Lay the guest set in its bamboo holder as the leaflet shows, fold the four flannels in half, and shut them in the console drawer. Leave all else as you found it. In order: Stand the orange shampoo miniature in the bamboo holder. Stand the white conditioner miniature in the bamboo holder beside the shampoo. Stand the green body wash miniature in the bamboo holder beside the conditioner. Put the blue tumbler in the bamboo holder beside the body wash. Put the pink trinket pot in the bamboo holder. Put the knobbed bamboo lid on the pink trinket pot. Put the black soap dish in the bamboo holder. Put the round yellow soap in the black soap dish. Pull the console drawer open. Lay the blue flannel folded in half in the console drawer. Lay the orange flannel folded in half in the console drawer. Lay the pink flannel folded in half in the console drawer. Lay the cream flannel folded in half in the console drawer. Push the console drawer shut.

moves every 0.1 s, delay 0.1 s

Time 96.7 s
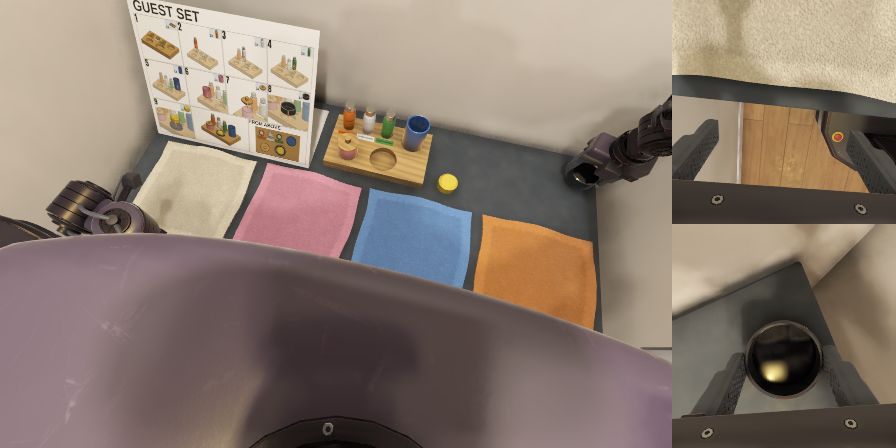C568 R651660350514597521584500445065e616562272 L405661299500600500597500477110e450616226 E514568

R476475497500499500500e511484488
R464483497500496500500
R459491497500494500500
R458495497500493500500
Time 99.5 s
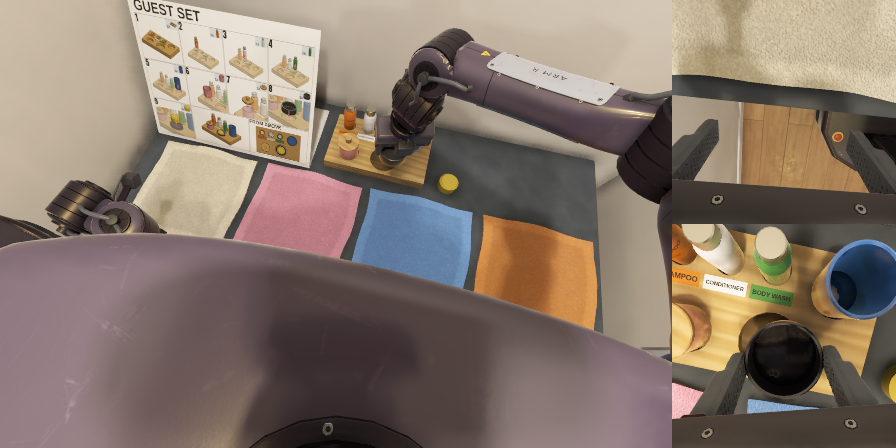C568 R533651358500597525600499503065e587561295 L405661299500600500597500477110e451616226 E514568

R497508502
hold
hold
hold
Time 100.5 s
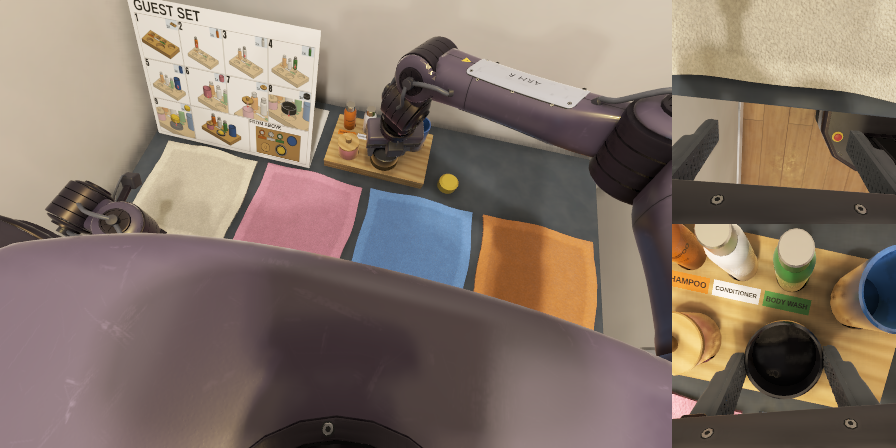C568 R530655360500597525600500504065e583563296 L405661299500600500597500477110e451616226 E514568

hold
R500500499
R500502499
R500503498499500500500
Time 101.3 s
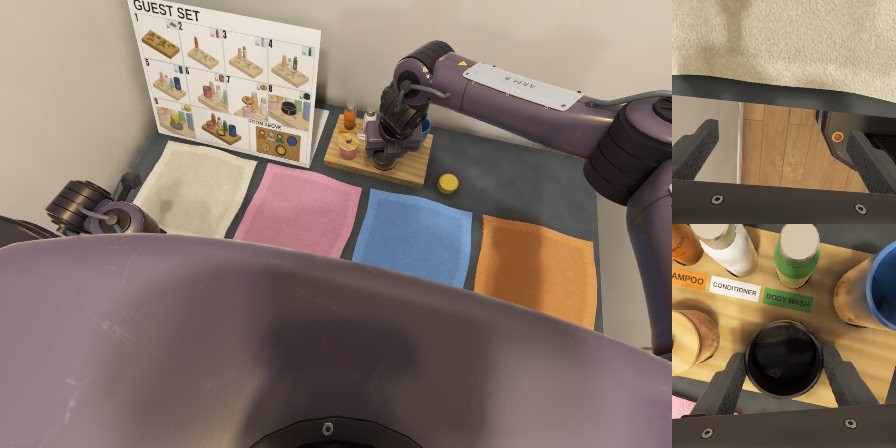C568 R530657360500597524600500503065e582564296 L405661299500600500597500477110e451616226 E514568

R501503499
R500503499
R500503498
R501503498
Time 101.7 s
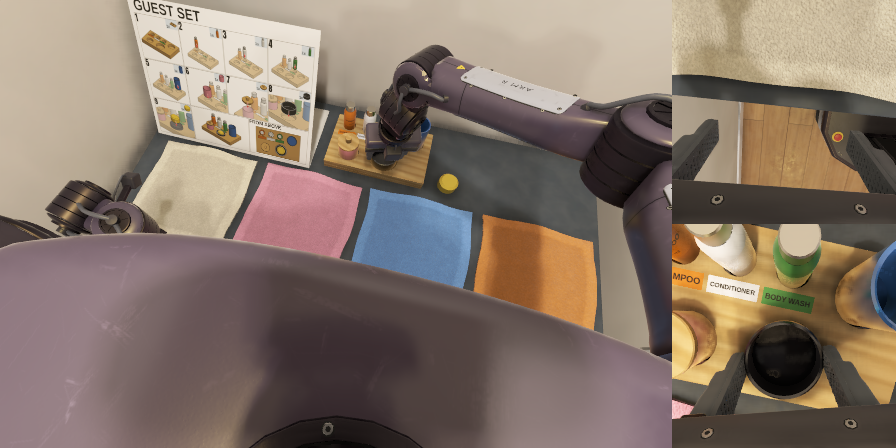C568 R530658360500597524600500503065e582565296 L405661299500600500597500477110e451616226 E514568

R501503498
R501503499
R500503499
R500503499
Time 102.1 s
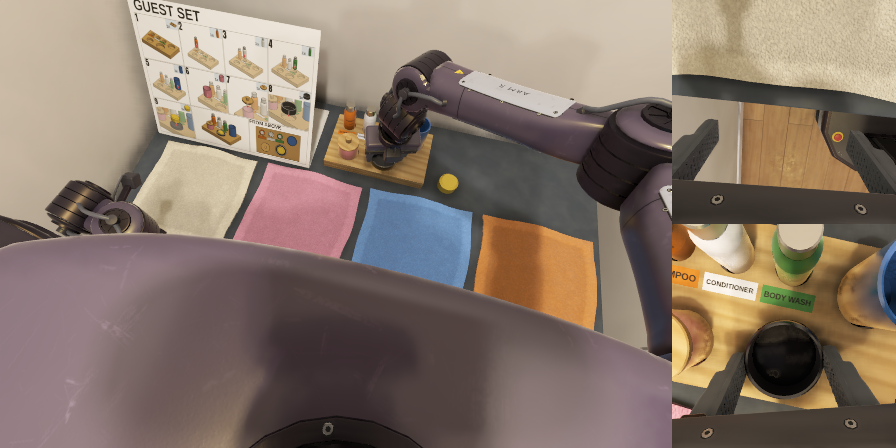C568 R530660360500597524600500503065e581566295 L405661299500600500597500477110e451616226 E514568

R501499499
hold
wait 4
R501499499500500500510
R501499499500500500509
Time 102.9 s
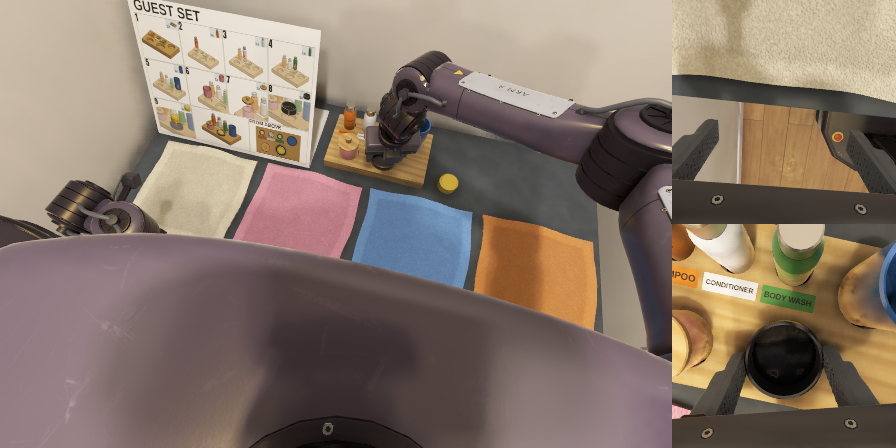C568 R530660360500597524600500503065e581566295 L405661299500600500597500477110e451616226 E514568

hold
hold
hold
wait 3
R500493497
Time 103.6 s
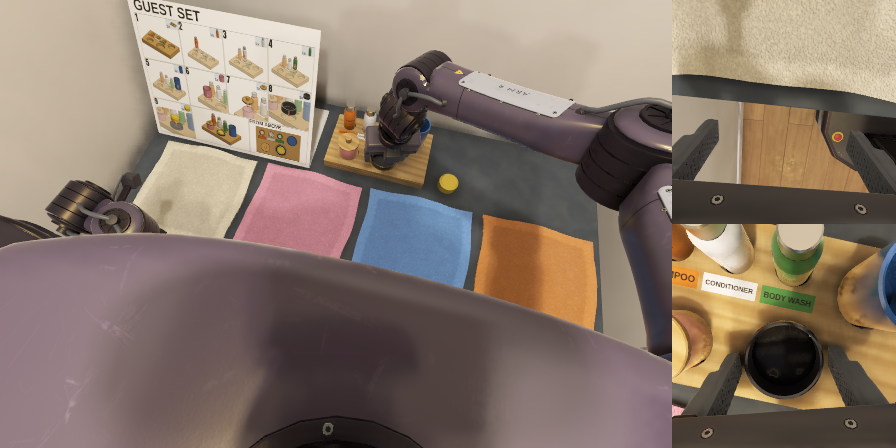C568 R530660360500597524600500503074e581566295 L405661299500600500597500477110e451616226 E514568

R501485495
R503479492
R507476490
R518480488498502500500
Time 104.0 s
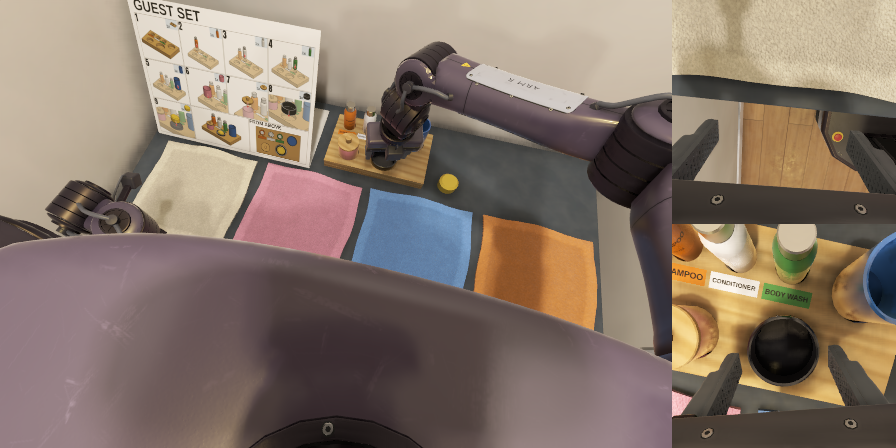C568 R530655358499597524600500504074e584564295 L405661299500600500597500477110e451616226 E514568

R527487486496504501497
R532494485496505501500
R533498486496505501500e520495490
R533500487495505500500
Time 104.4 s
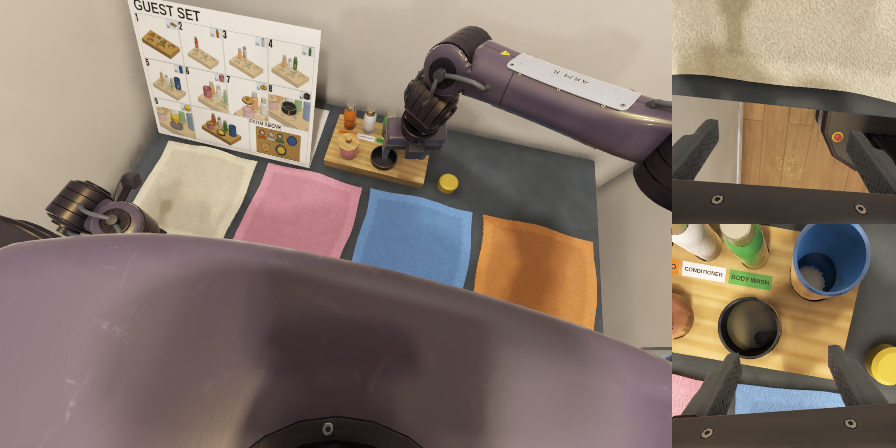C568 R541649353500598520600500499074e594561291 L405661299500600500597500477110e451616226 E514568

R533500487496505500497
R533501487496505500500
R533502487496505501500
R530505489497504501500
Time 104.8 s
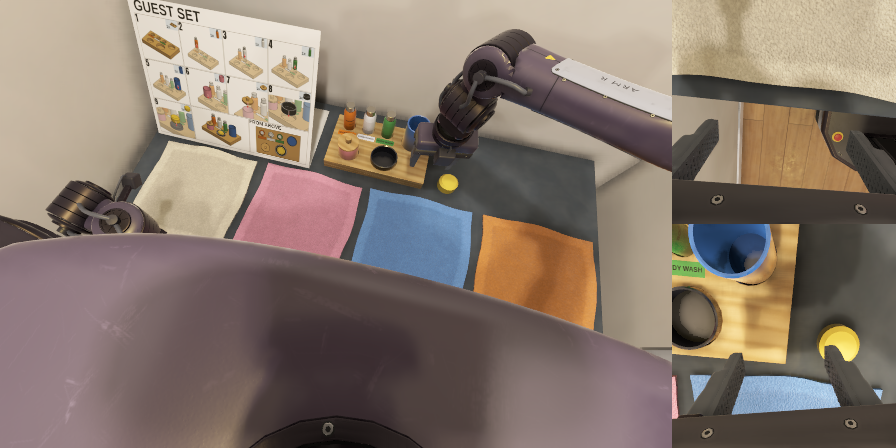C568 R556649348501599514600500491068e603560286 L405661299500600500597500477110e451616226 E514568

R527509491498502500500
R519511494
R511511497
R505507498
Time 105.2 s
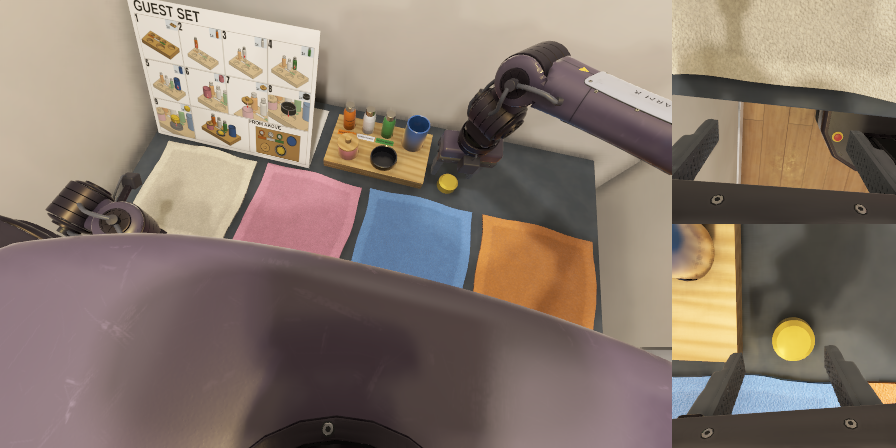C568 R567653345501599510599501487068e608561281 L405661299500600500597500477110e451616226 E514568

hold
hold
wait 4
R499499500
hold
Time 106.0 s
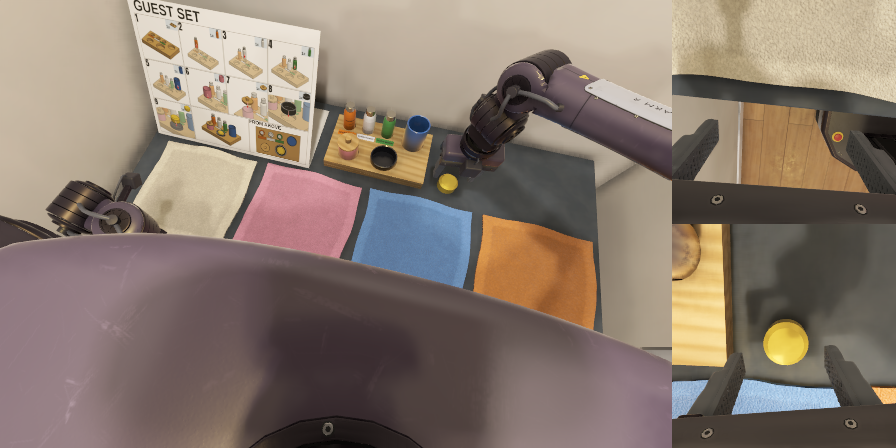C568 R568655344501599510599501487068e609562280 L405661299500600500597500477110e451616226 E514568

hold
hold
R500506499
R501513499
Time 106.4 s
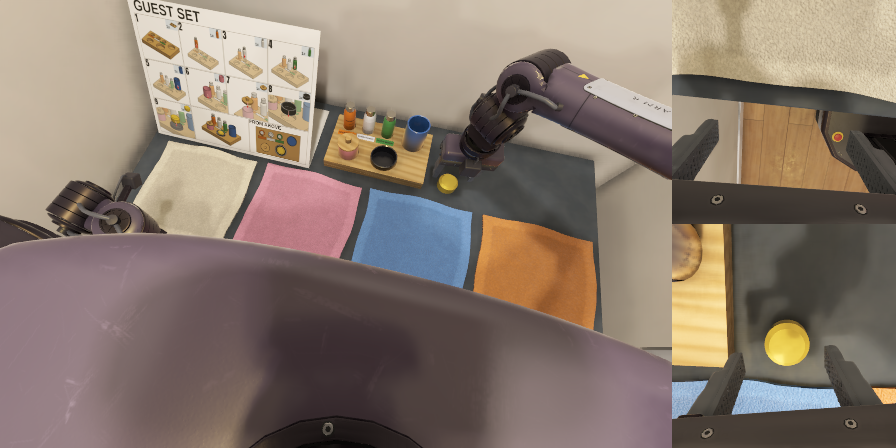C568 R568655345501599511599501487068e609562281 L405661299500600500597500477110e451616226 E514568

R502515500
R501514501499500500500e493502506
R501514500499501499500e493504505
R501513500e495506502
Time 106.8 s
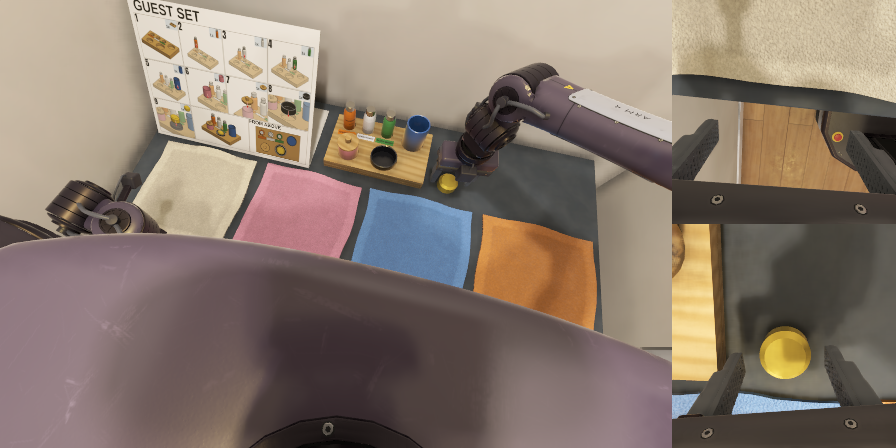C568 R569662345501600509599500487068e606564282 L405661299500600500597500477110e451616226 E514568

R501508499
hold
hold
hold
R500499499500500500496
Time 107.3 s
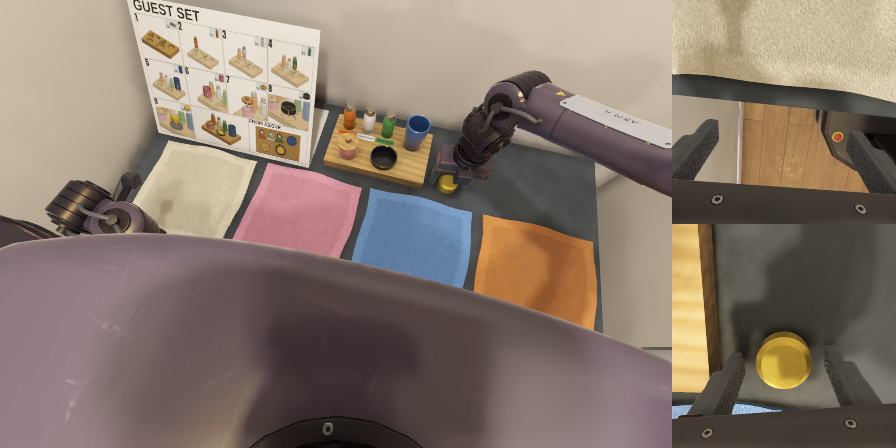C568 R569665345502600509599500486068e605565282 L405661299500600500597500477110e451616226 E514568

hold
hold
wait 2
R500500499501500500496
hold
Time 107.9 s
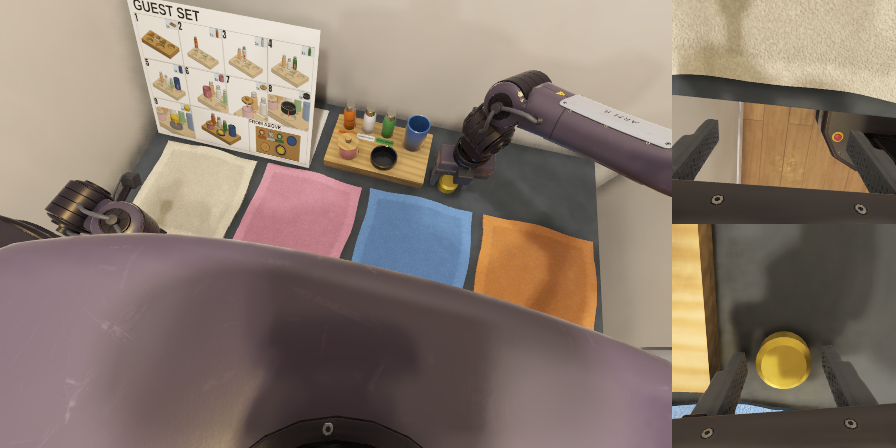C568 R569665345502600509599500486060e605565282 L405661299500600500597500477110e451616226 E514568

R500499499500500500496
R500499499
R500499499500500500496
hold
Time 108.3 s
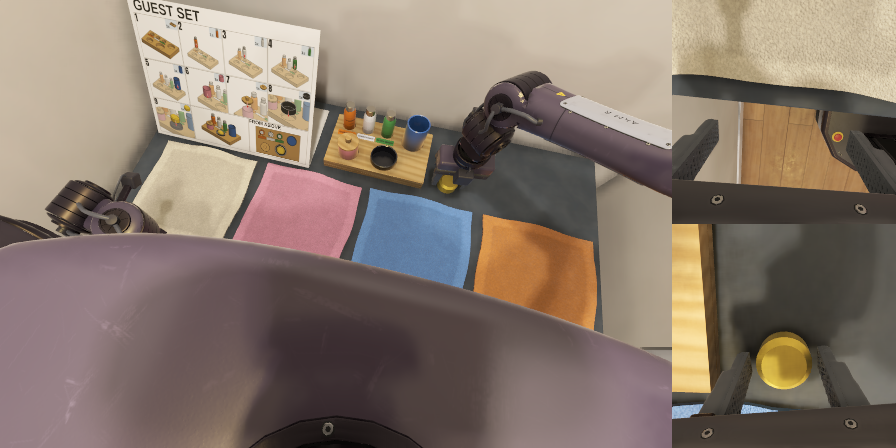C568 R569665345502600510599500486052e605565282 L405661299500600500597500477110e451616226 E514568

R500499499500500500496
hold
R500499499500500500496
hold
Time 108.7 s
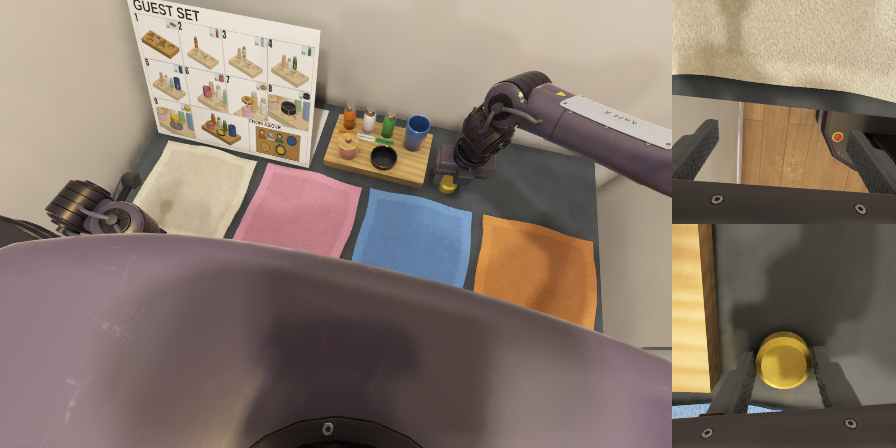C568 R569665345502600509599500486045e605565282 L405661299500600500597500477110e451616226 E514568

R500500499500500500496
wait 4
R500493499
R500486499
R499479500500499500500
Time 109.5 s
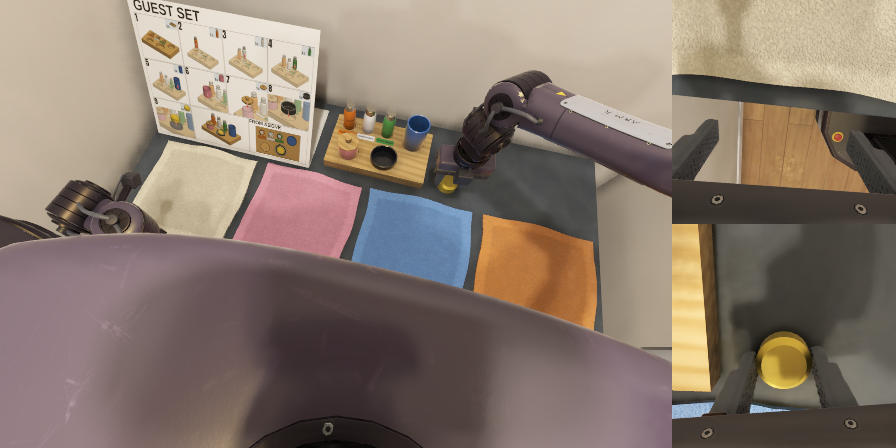C568 R569664345502600509599500486045e606565282 L405661299500600500597500477110e451616226 E514568

R496475500
R488476503500498500500
R480481506500496500500
R474487509500496500500
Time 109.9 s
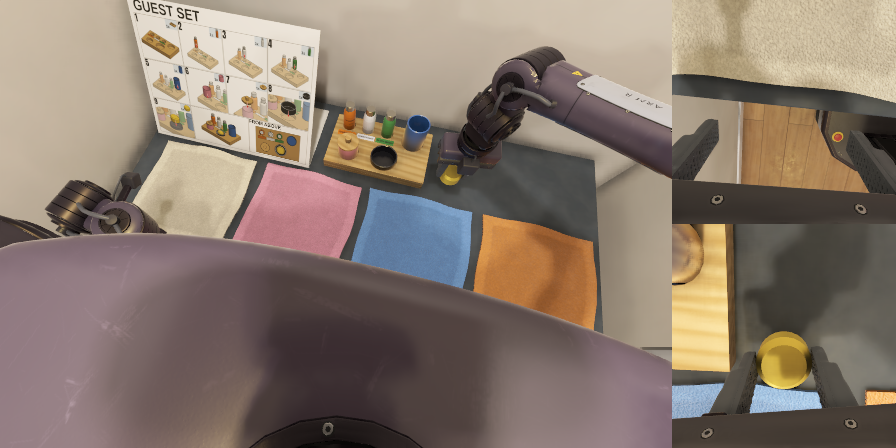C568 R567654346501600509599500488045e606561283 L405661299500600500597500477110e451616226 E514568

R471493510500497500500
R470497510500496500500
R471498510500496500500e476497516
R471498510501496500500
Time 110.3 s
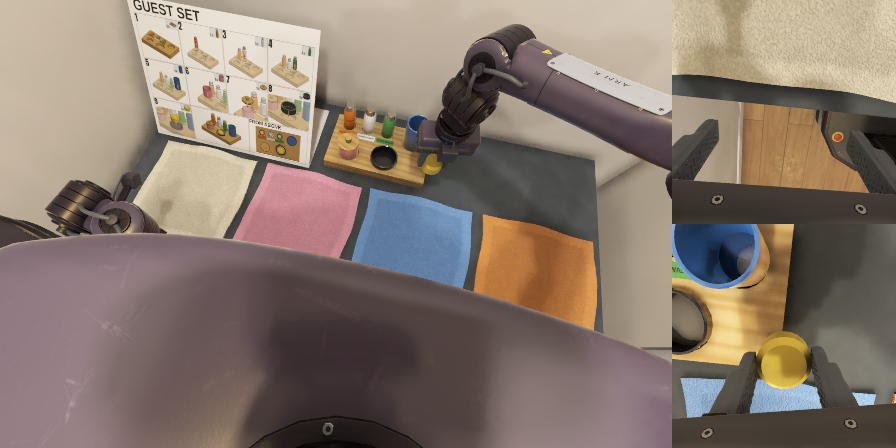C568 R554651350501600509600500494045e598561289 L405661299500600500597500477110e451616226 E514568

R470498510501496500500
R470500510500497500500
R471501510500498500500
R474504509
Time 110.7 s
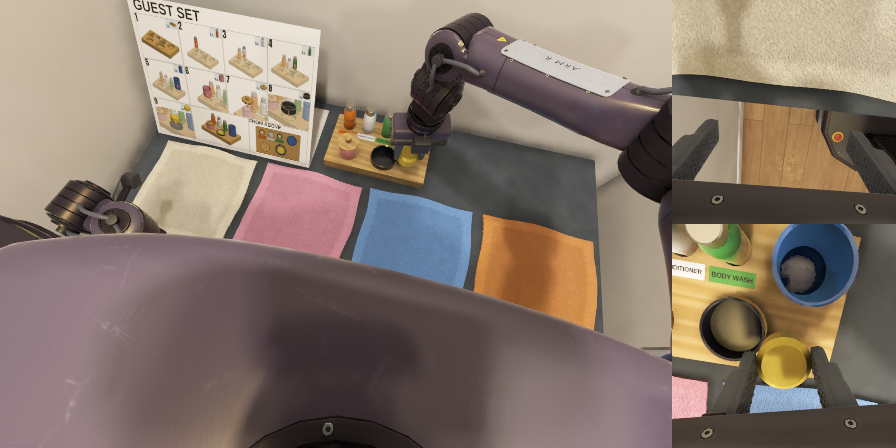C568 R541651355500600509600500500045e587560295 L405661299500600500597500477110e451616226 E514568

R478507507501499500500
R485509505
R492510503
R497506501
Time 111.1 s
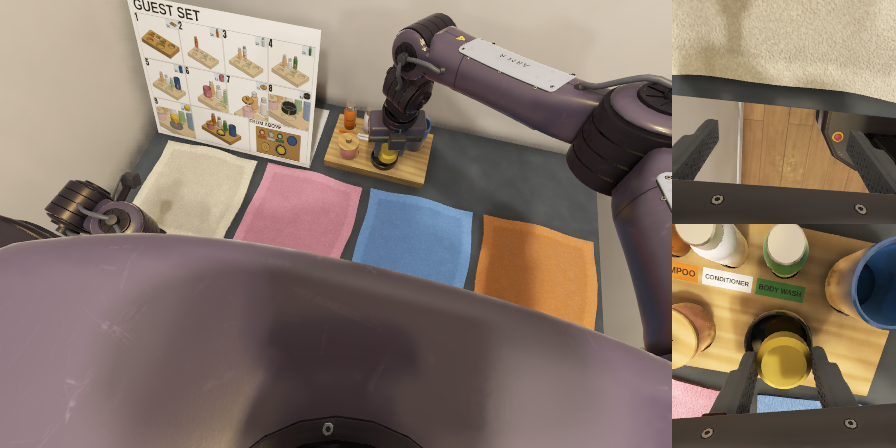C568 R531654359500600510600499502045e576562298 L405661299500600500597500477110e451616226 E514568

hold
hold
hold
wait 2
R502499498
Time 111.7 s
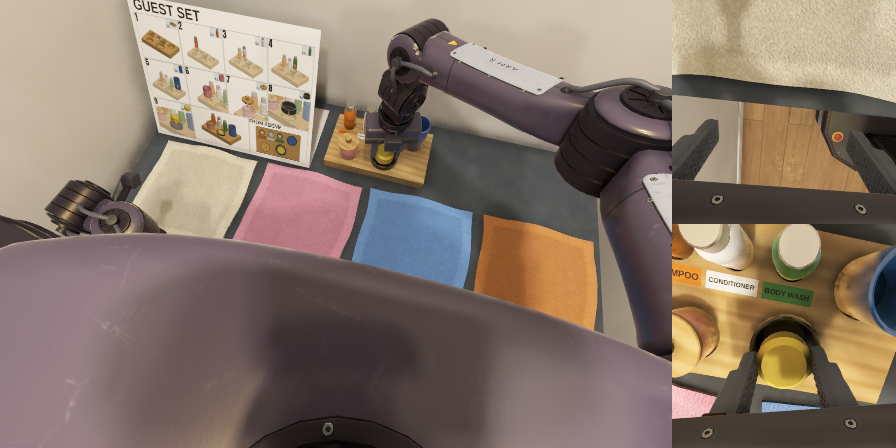C568 R530656359500599510600500501045e574563298 L405661299500600500597500477110e451616226 E514568

hold
hold
R500499499
hold
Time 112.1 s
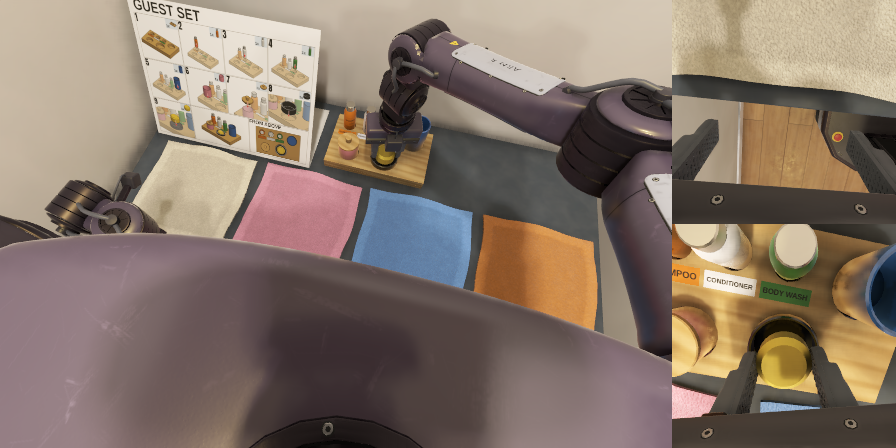C568 R530656359500599510600500501045e575563298 L405661299500600500597500477110e451616226 E514568

hold
R501501499
R501502499
R501502498
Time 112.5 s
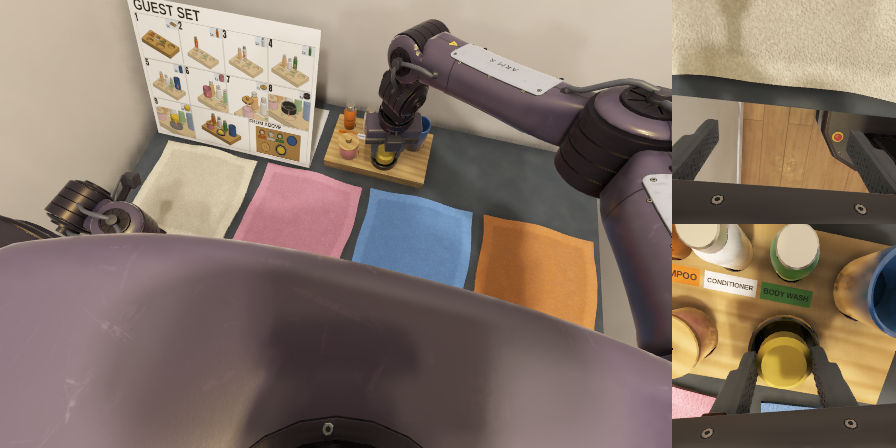C568 R530656359500600510600500501045e574564298 L405661299500600500597500477110e451616226 E514568

R501502499
R500502499
R500501499
hold
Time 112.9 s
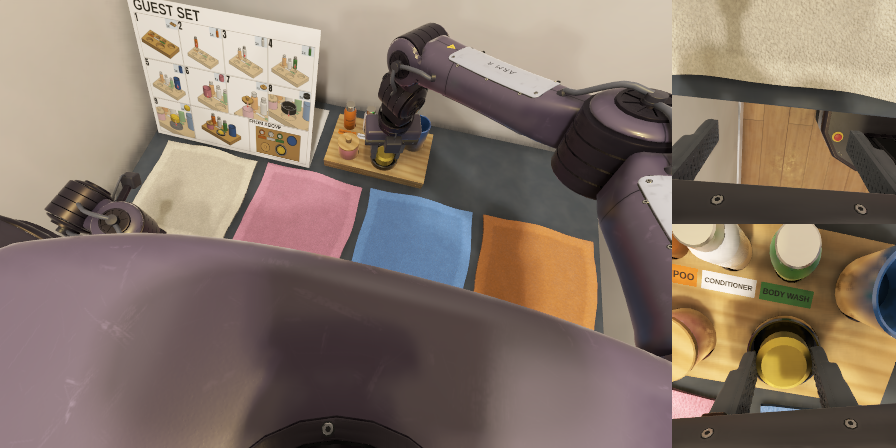C568 R530657359500600510600500501045e574564298 L405661299500600500597500477110e451616226 E514568

hold
R501500498500500500511
hold
hold
R500499499
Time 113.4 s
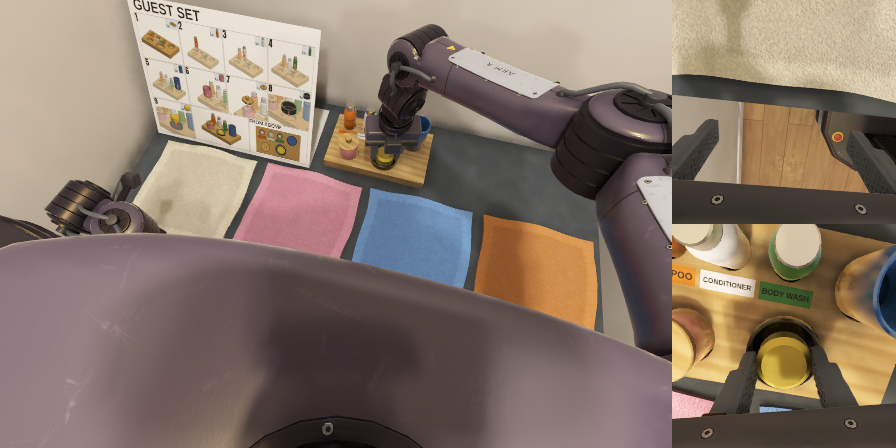C568 R530658359500600510600500501046e574564298 L405661299500600500597500477110e451616226 E514568

hold
hold
hold
hold
R501491498
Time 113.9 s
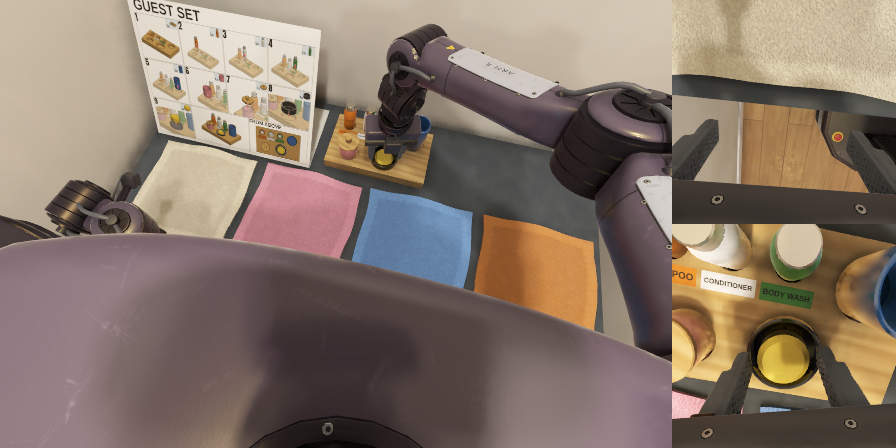C568 R530658359500600510600499501056e574564298 L405661299500600500597500477110e451616226 E514568

R501483497
R502475496
R504470493e512484500
R511472485e521483497
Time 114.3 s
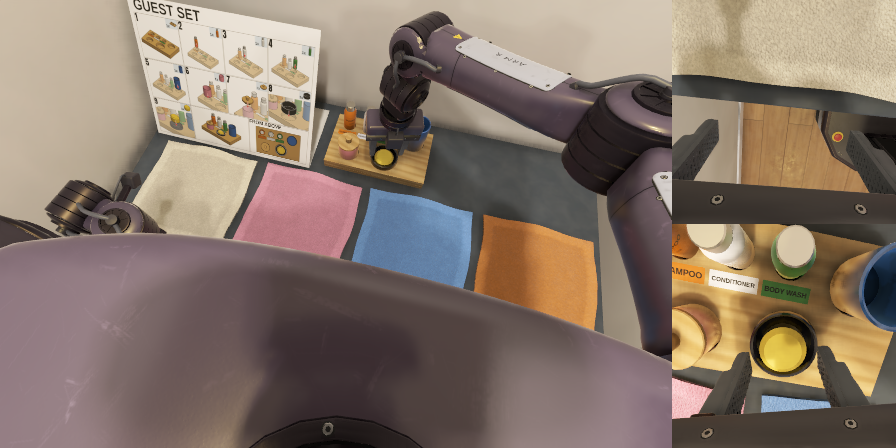C568 R530651359500599510600500501056e576562298 L405661299500600500597500477110e451616226 E514568

R518477478500500500503e531480492
R523484473e533478490
R525490470e532484487
R525493469e533490483
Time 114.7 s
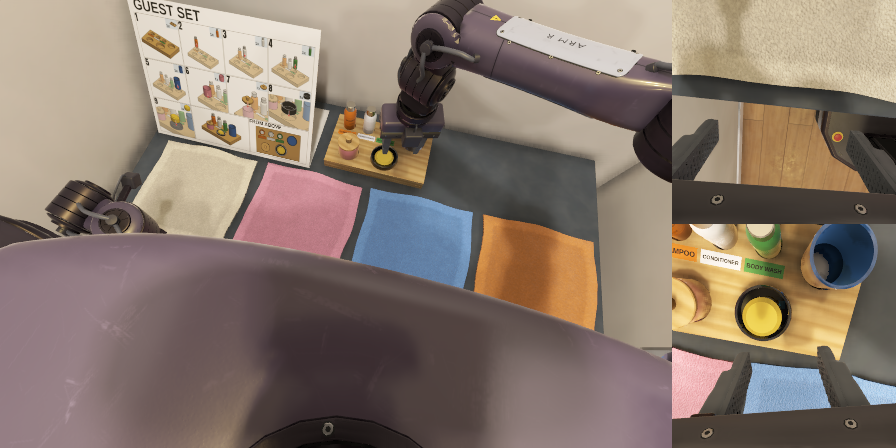C568 R537641350500599511600499502058e589552295 L405661299500600500597500477110e451616226 E514568

R526494469e532493481
R526494470e530488480
R525493471e526485481
R523495471499500500500
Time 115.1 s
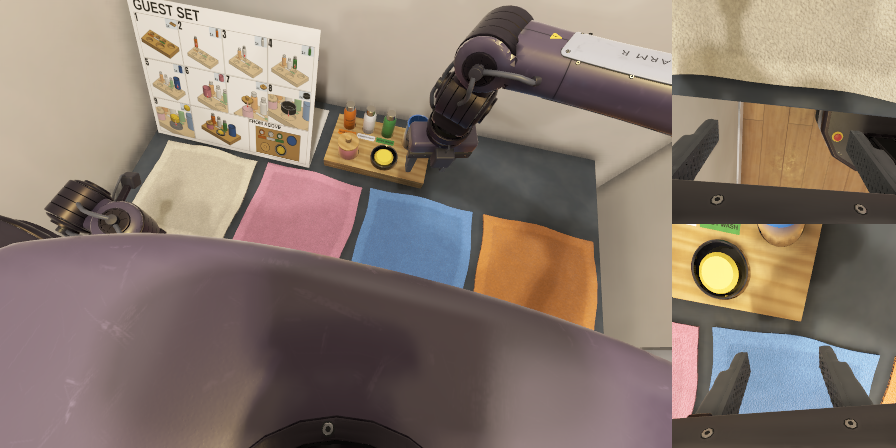C568 R549638338500599511600500502059e604547287 L405661299500600500597500477110e451616226 E514568

R521495474
R518496479
R513497485
R506498492
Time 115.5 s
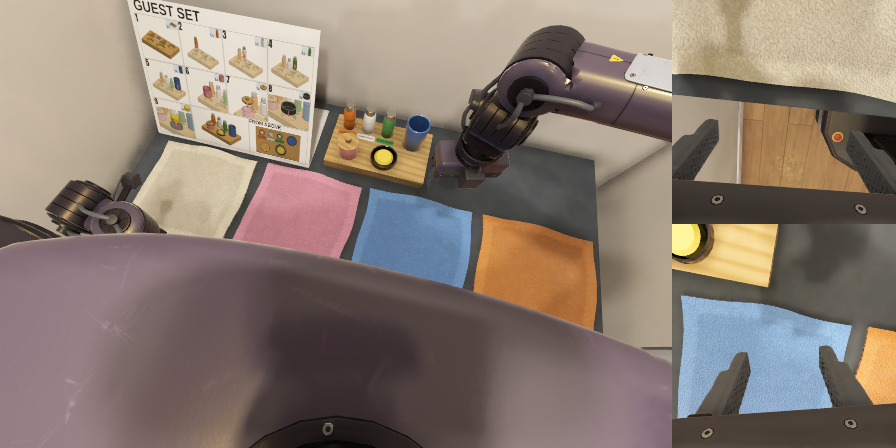C568 R558636327500599510600500502059e614545278 L405661299500600500597500477110e451616226 E514568

hold
hold
hold
hold
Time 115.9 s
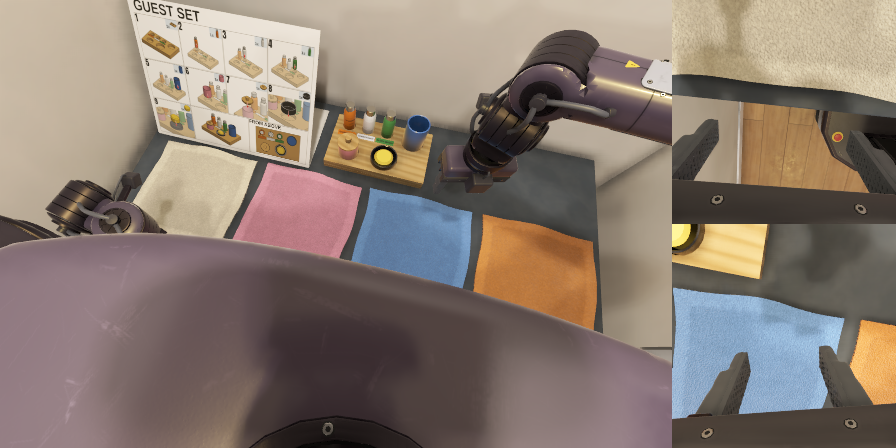C568 R560636325500600510600500502059e615545276 L405661299500600500597500477110e451616226 E514568

hold
hold
R500500499
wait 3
E507498
E527492
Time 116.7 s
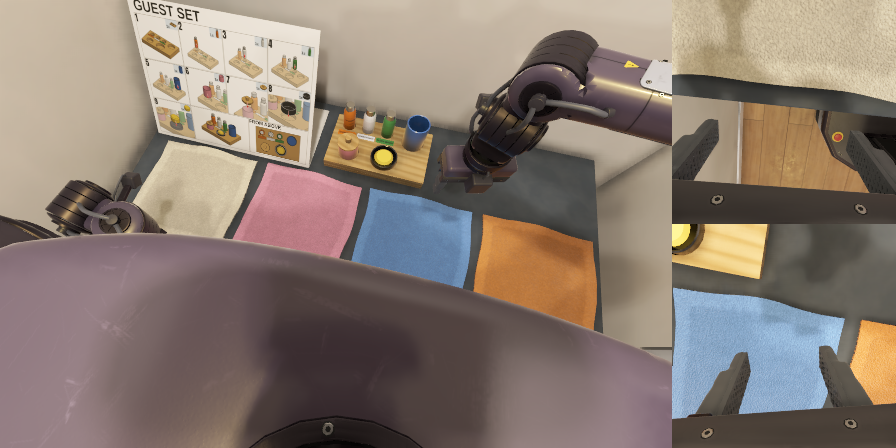C568 R560636325500600510600500501059e615545276 L405661300500600500597500477110e451616226 E514568

E556483
E588473
E616464
E636458
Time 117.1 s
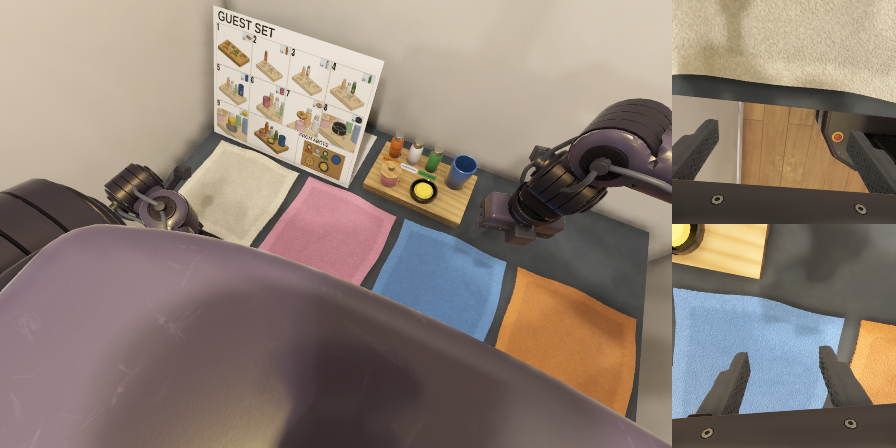C563 R581637306503600509597500475059e622546244 L425662321500600500588500452110e450617239 E529563

E646455
E645456
E633459
E611466
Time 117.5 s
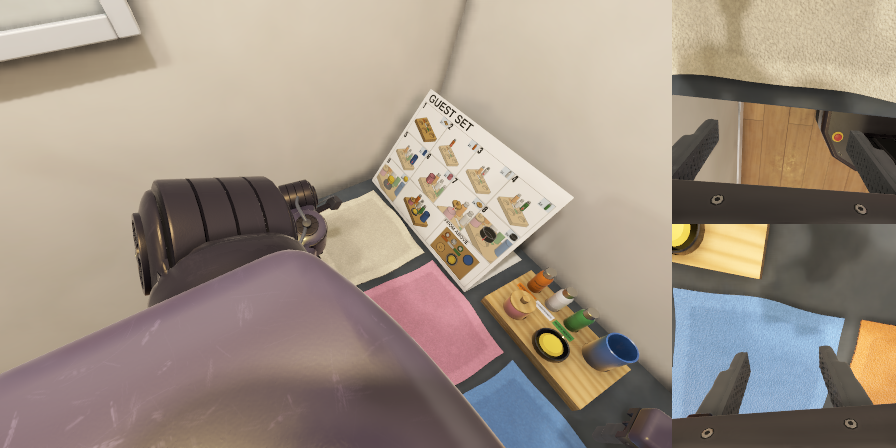C552 R608641243508600506564500423059e605550169 L491666347500600500543500410110e463621266 E565552

E581475
hold
hold
hold
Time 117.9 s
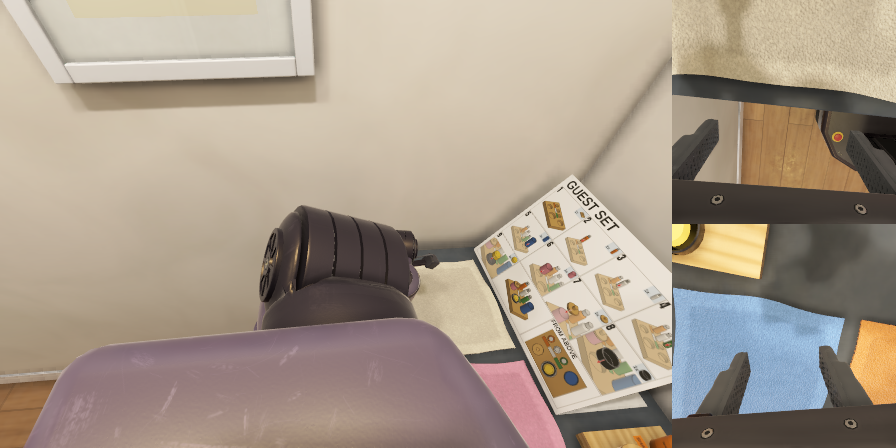C546 R606643205509600503534500406059e578552137 L531668343500600500510500401110e476623276 E585546

hold
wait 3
E498500
E485502
E460505
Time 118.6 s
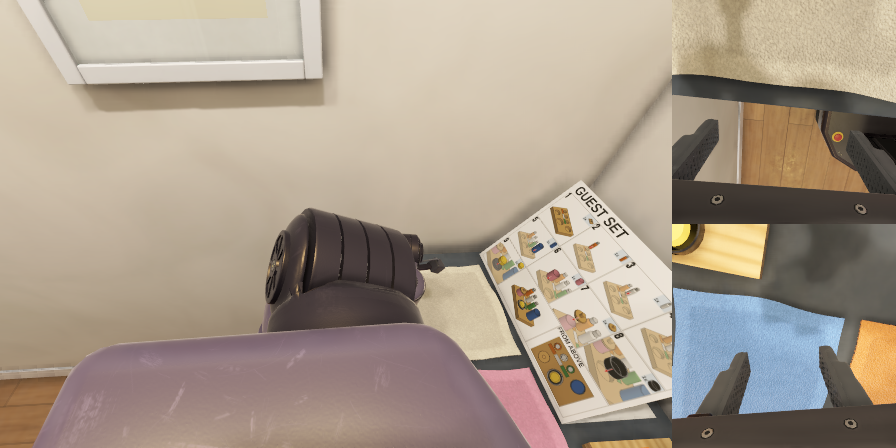C546 R605643205509600503534500406059e577552136 L532668343500600500509500400110e477623276 E585546

E429510
E399514
E374517
E356519
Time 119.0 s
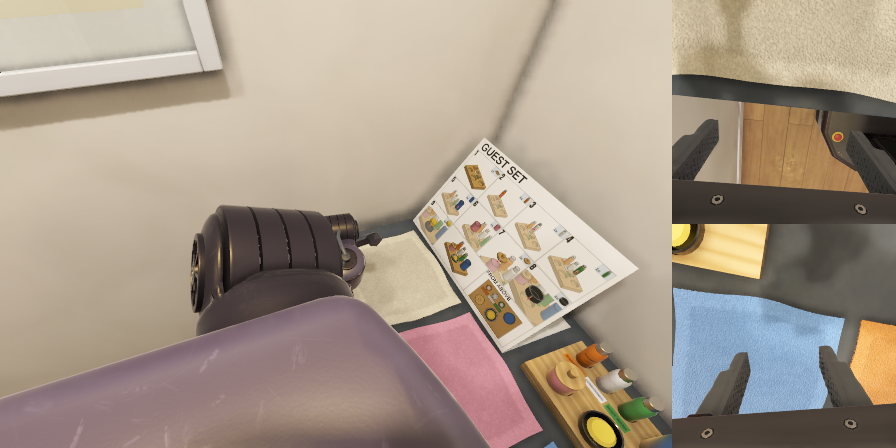C548 R608642239508600506562500421059e603551165 L494667347500600500541500409110e463622266 E567548

E346521
E345521
E353520
E369517
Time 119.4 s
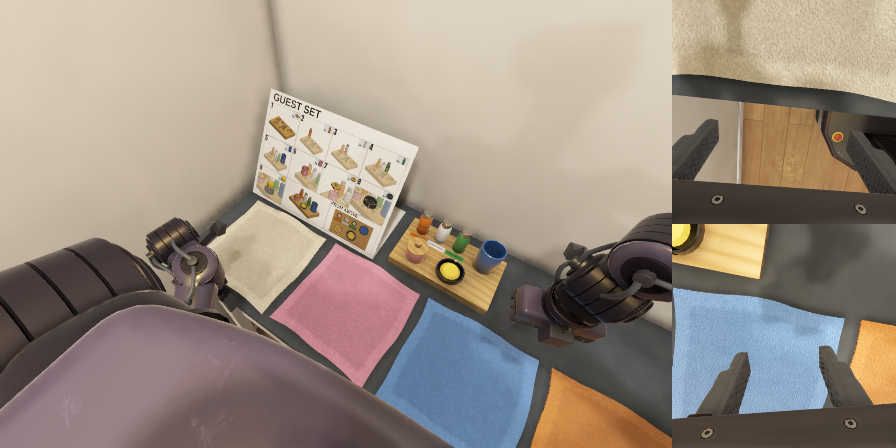C554 R580640304503600509597500477059e622549243 L424665317500600500589500454110e450620235 E528554

E393514
E424510
E457506
hold
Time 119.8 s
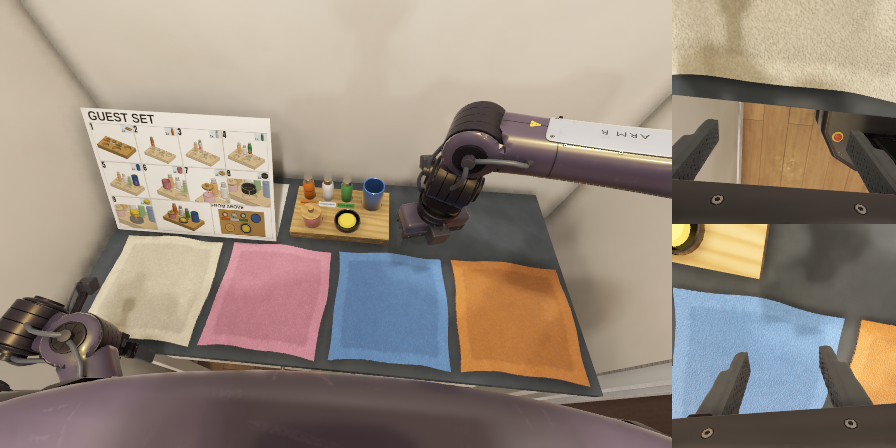C557 R540639331498600510598500522059e605548295 L394664275500600500600500497110e454619212 E502557

hold
hold
hold
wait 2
B499500500
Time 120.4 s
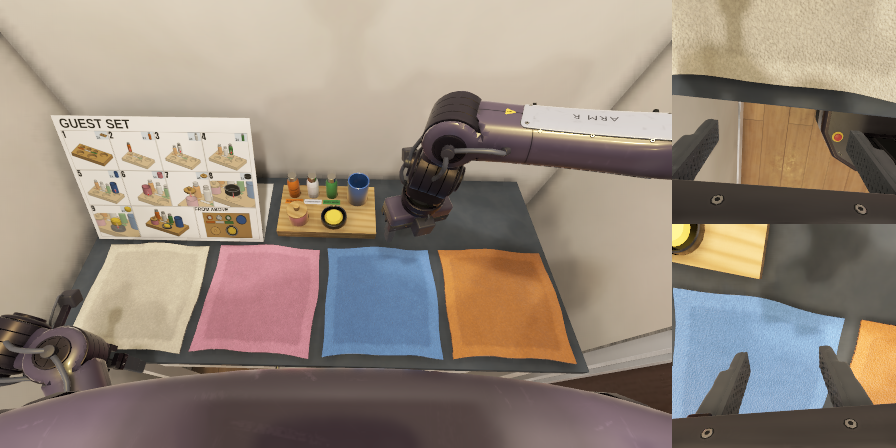C557 R536639333498600510597500526059e602548299 L393664271500600500600500501110e455619210 E500557

B493500500
B483500500
B472500500
B461500500
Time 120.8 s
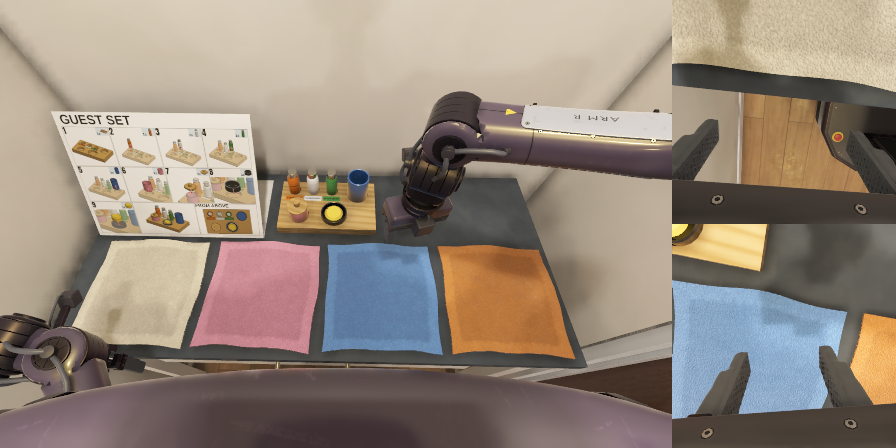C558 R536639332498600509597500526059e602548298 L393664269500600500600500501110e455619210 E500557

B452500500
B445500500
B441500500
B438500500
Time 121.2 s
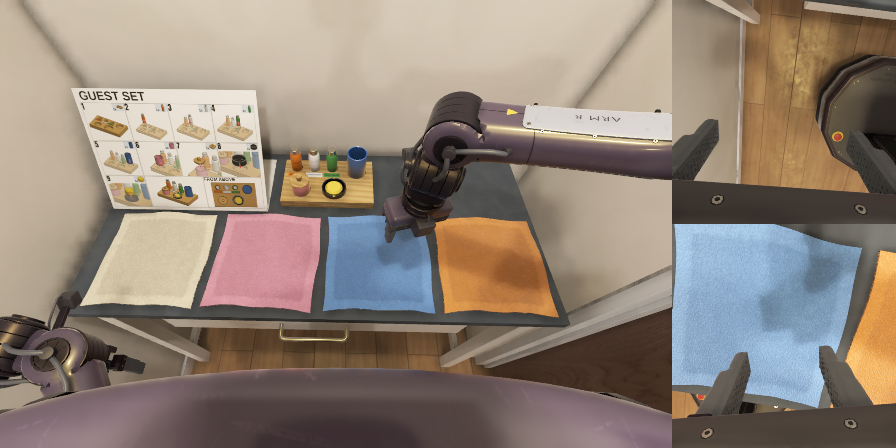C557 R536639332498600510597500526059e603548302 L393664270500600500600500501110e455619213 E500557

B436500500
R500500499 B437500500
B439500499
B444500499
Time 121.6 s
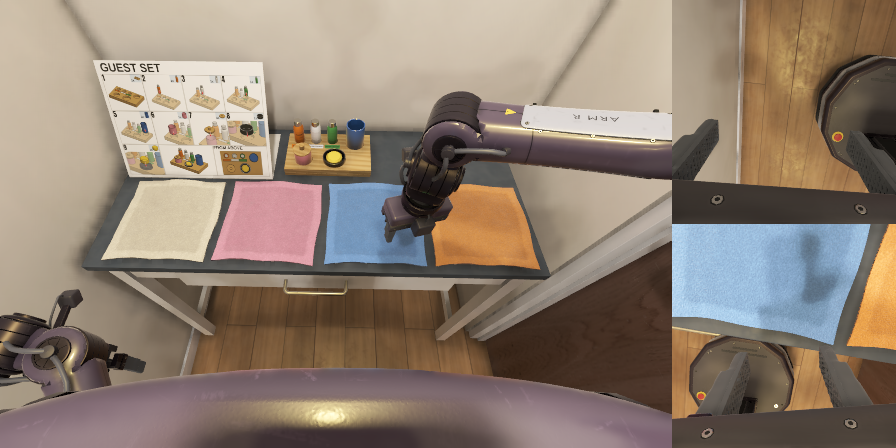C557 R536639333498600510597499526059e602548303 L393664271500600500600500501110e455619214 E500557

B450500500
B458500500
B468500500
B478500500
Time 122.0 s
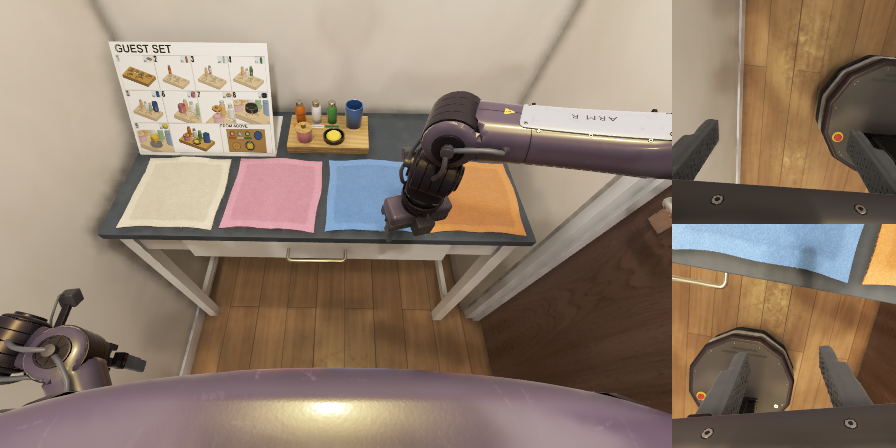C557 R536639334498599510597499526059e602548302 L393664272500600501600500501110e454619214 E500557

B489500500
hold
hold
B500500500
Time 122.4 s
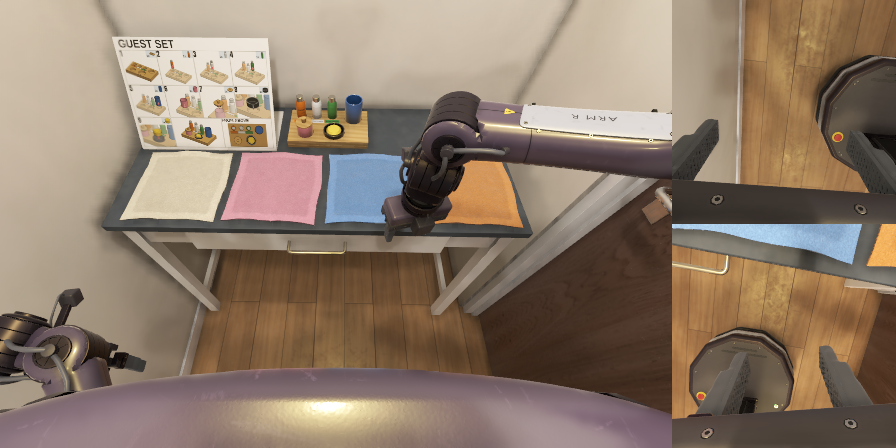C557 R536639333498600510597499526059e602548300 L393664271500600500600500501110e454619211 E500557

R499499498500499500500
R497499496501498500500
R495500498502495501500
R493503501502493502500
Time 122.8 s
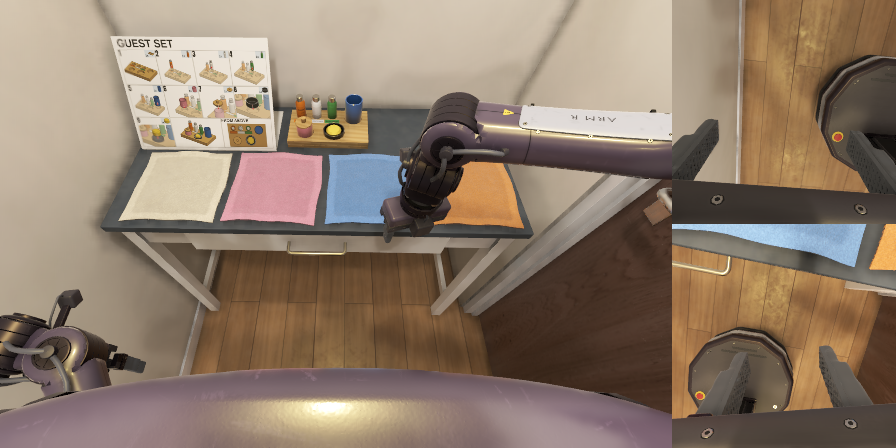C557 R535639333497599510596500528059e602548299 L393664271500600500600500501110e455619211 E500557

R490504502502491502500e498507501
R487504502503489502500e498510501
R485505502504487502500e496510502
R483505502505485502500e497509502
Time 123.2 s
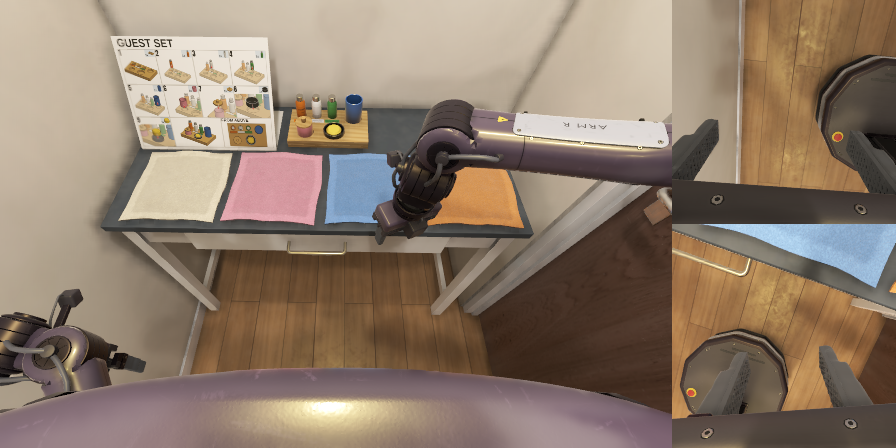C557 R531641334493599513590501543059e602551299 L393664271500600500600500501110e455619210 E500557

R481506501505483502500e496512502
R478505502507481503500e496512501
R476506502508480503500e497515500
R475504502508480503500e496516500
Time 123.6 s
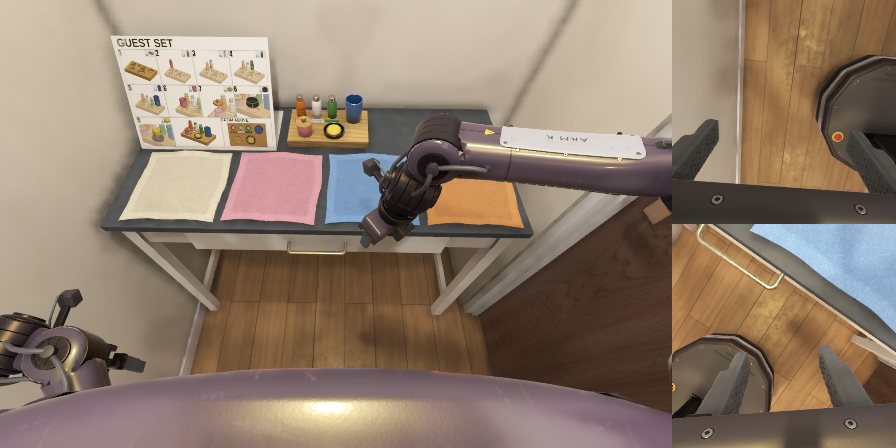C557 R521644335484597519575499566059e600555300 L393664271500600500600500501110e455619210 E500557

R474504503510479502500e496517500
R473504503511478502500e496518499
R473503502512478501500e495517499
R473502502513478500500e495519498
